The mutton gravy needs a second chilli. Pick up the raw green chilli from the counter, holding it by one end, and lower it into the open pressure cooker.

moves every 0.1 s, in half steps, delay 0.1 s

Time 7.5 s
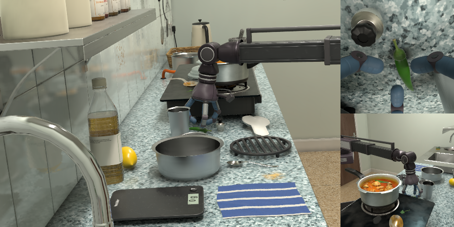C513 R512618691482598503417486446038t500473633i523513633m477513633e547558680

R500506500
R500508500
R500510500
R500510500
R500512500
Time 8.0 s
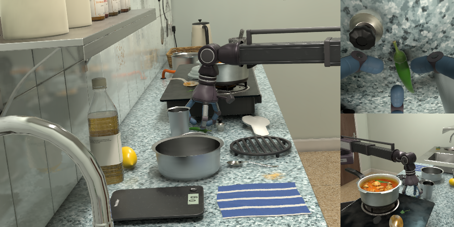C513 R512620691482598503417486446038t500473633i523513633m477513633e547559680

R501512498
R501512498
R500512500
R500512500
R500512500
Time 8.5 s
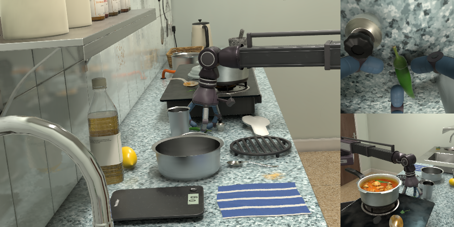C513 R513622691482598503417486446038t500473633i523513633m477513633e547562680

R500512500
R500512500
R500510500
R498498499t500499501e500498500
hold
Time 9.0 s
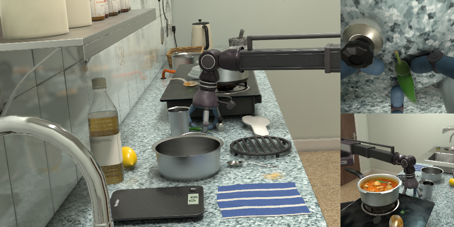C513 R513624691482598504417487446037t500475631i523513632m477513633e547564680

Rt500497503
Rt500498503
hold
Rt500500501i499500500m501499500
Rt500505500i495498500m505497500
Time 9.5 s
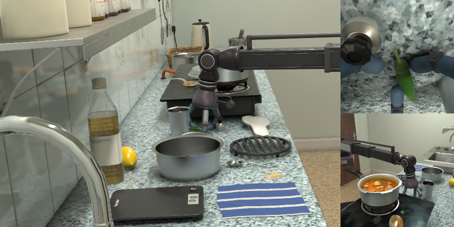C513 R512624691482598503417487446038t500473633i524513633m477513633e547563680

hold
Ri495498500m505497500
Rt500503500i496497500m505497500
Rt500503500i496497500m505497500
Rt500503500i496497500m505497500
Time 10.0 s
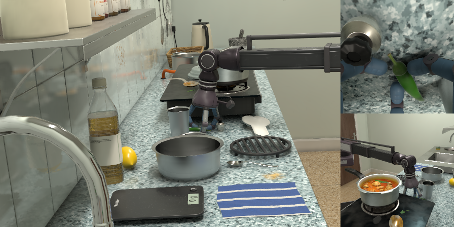C513 R512624691482598503417486446026t500478633i519511633m482510633e547563680

Rt500504500i500500499m500500499
Rt500504500i500501499
Rt500504500
Rt500504500
Rt500504500
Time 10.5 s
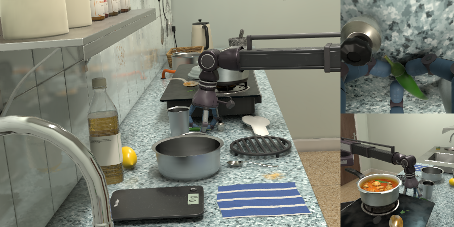C513 R512624691482598503417486446021t500484633i518510633m483509633e547563680

Rt500504500
Rt500500499
Rt500500498i497498498m503499498
hold
Rm503499499
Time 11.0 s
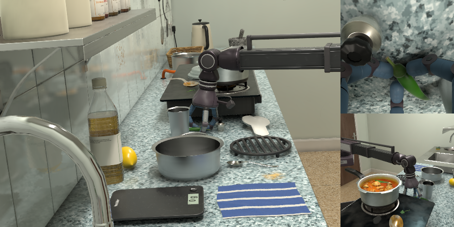C513 R512624691482598503417486446019t500487632i518510632m483509632e547563680

Rt500501500
Ri497499499
Rm503499499
Rt500502499
Ri497498499
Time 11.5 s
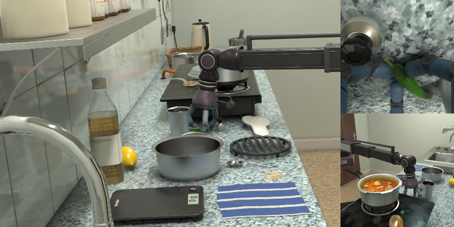C513 R512624691482598503417486446017t500487632i517509632m485508632e547563680

hold
Ri496498498
R500494500e500494500
R500484500e500484500
R500472500e500472500
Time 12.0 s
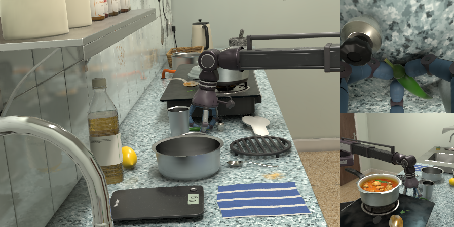C513 R512624691482598503417486446016t500488631i517509632m485508632e547563680

R500458500m503499498e500460500
R500448500e503450499
R500436500e504444500
R500426500i496498498e507442499
R500426500e507440499
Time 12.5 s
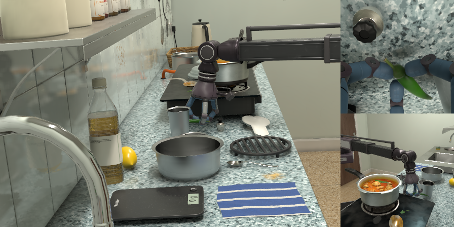C513 R512614691481598503417486446015t500488631i517509632m486507631e547553680

R500428500t500502499e504440500
R500426500e503440499
R500428500i495497497e503440499
R501428498e503440499
R501428498e503440499
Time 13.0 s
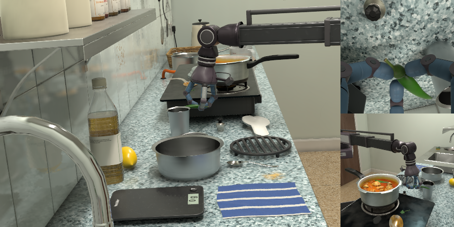C513 R512603691480598504417485446015t500488631i516509632m486507631e548543680

R501428498e501440498
R500428500e500440500
R500430500e500440500
R500428500e502440501
R500428500e502440501
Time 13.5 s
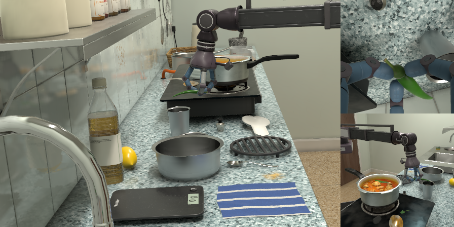C513 R512589691481598504417486446015t500488631i516509632m486507631e548528680

R500428500e502440501
R500428500e502440501
R500428500m502500500e502440501
R500428500e502440501
R500428500e502440501
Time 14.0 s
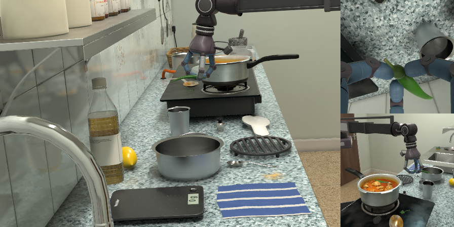C513 R512578691481598503417486446015t500488631i516509632m486507631e548518680

R500430500m503500499e500440500
R500434500e498440499
R500444500e496442500
R500456500e497456501
R500472500e497472501
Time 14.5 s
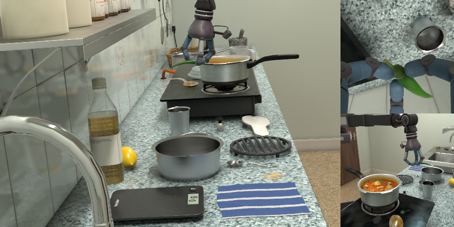C513 R512566691481598503417486446015t500488631i516509632m486507631e547505680

hold
Ri496497498
hold
hold
R507498514507492505500
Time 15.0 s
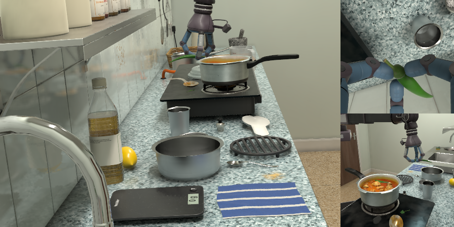C513 R512562691482598503417486446015t500488631i516509632m486507631e547502680

R514496530514484508500
R525492549523472512500
R533486566531464515500
R539480582539454516500
R545474593543450516500
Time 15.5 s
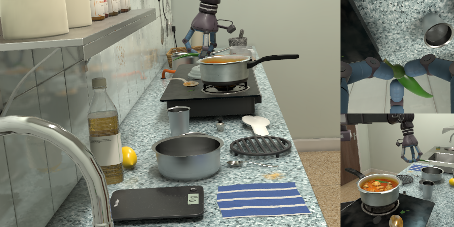C513 R515561698475596511425488435015t500488631i517509632m486507631e554502682

R549470601547446513500i495497497
R549470605548444509500m502500499
R551470611549444503500
R550474612546444498500
R551480615542442492500
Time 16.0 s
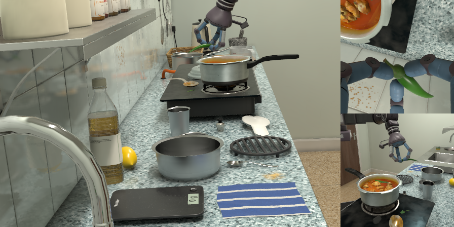C513 R524556719460587527456507411015t500488631i516509632m486507631e571502690

R551488617539442486500
R548494613536444482500
R545498606532450481500
R541498593527456483500
R536498580521462485500
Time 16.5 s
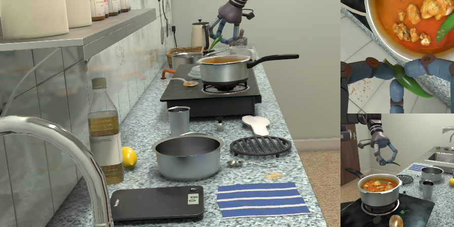C513 R534553742455583533495535406015t500488631i516509632m486507631e583502708

R527500564516468487500
R521500548513476490500
R512500529509486493500
hold
hold
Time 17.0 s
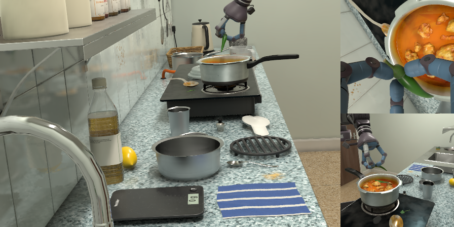C513 R540553755455583533518545413015t500488631i516509632m486507631e588502719

hold
hold
R501504498
R501518498e501516503
R500536500e501536503
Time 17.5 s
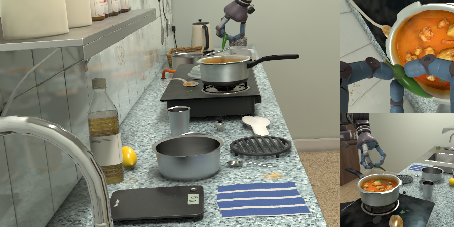C513 R540553755455583534519546413015t500488631i516509632m486507631e588503719

R500554500e498550504
R500564500e498558506
R500562500e499560502
R500550500e501552503
R500532500e502532501
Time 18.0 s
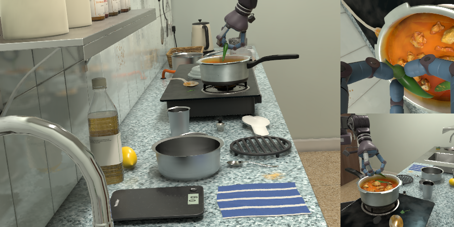C513 R540564755455583534519545413015t500488631i516509632m486507631e588514719

hold
hold
R500500500498500499500
hold
hold
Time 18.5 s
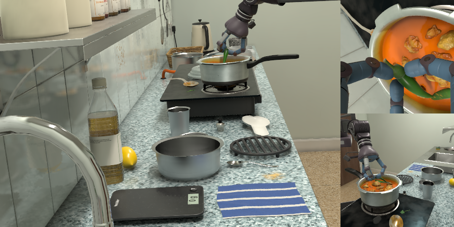C513 R540567755455583534519546413015t500488631i516509632m486507631e588516719

hold
Ri496498498m501499499
Rt500501499i498499499m500500499
Rt500499500i501500500m500501500
Ri501500500m499501500
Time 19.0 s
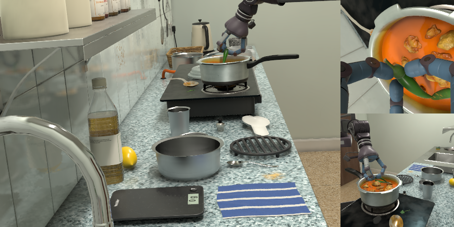C513 R540567755455583533519545413015t500488631i516509632m486507631e588516720

Rt500498500i502501500m498501500
Rt500497500i502501500m498502500
Rt500493500i504503500m496503500
Rt500490501i505504500m495504501
Rt500491501i503503500
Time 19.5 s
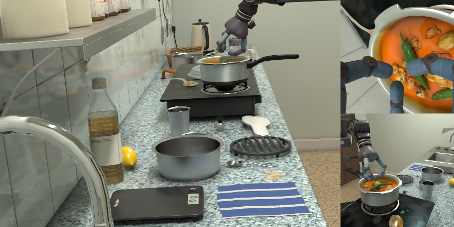C513 R540567755455583533519545413024t500482632i520511632m483510631e588516720

Ri501501501m497502501
hold
hold
R500498500502500501500
R501490498504500506500
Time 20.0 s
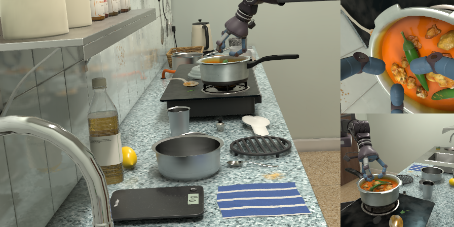C513 R540567755455583533519545413034t500475633i522513633m479512632e588516720

R503480497510500513500
R524468484516500520500
R546458467518500525500
R575456445518500525500
R598462428515500521500
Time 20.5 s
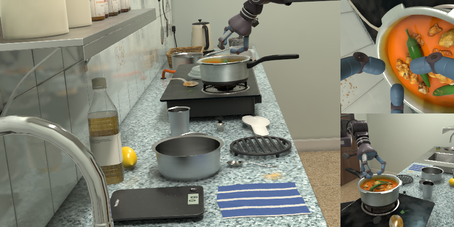C513 R544561753446574540513554417034t500475633i522513633m479512632e599516711

R610472418511500515500
R616484414
R616492414
R614498414
R608500419
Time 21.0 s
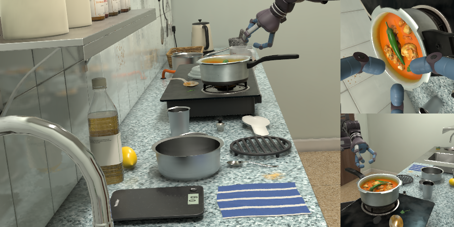C513 R566557736440567544508560420034t500475633i522513633m479512632e625516692

R598500428
R581500441
R562500455
R538500471
R519500486
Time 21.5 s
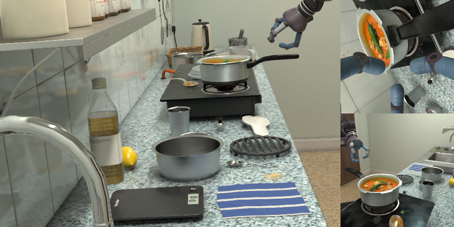C513 R584557723440567544508560420034t500475633i522513633m479512632e641516680

hold
hold
R500500500
hold
hold
